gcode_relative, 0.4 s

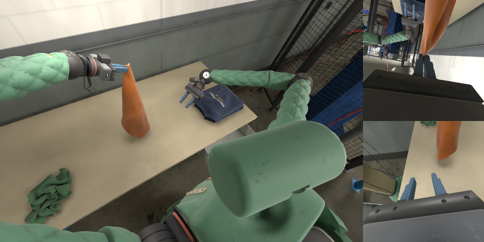R 607 -255 1056, -12 81 -58, 99 15 0, 40. L 694 27 1364, 11 -87 -47, 99 13 0, 4. Base. Camera 118 198 1828, 42 -39 -82, -58 -81 9

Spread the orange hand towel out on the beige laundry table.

T2 G91 G1 X-17.3 Y0.9 Z-4.9 A0.1 B0.0 C-16.2 S0.0
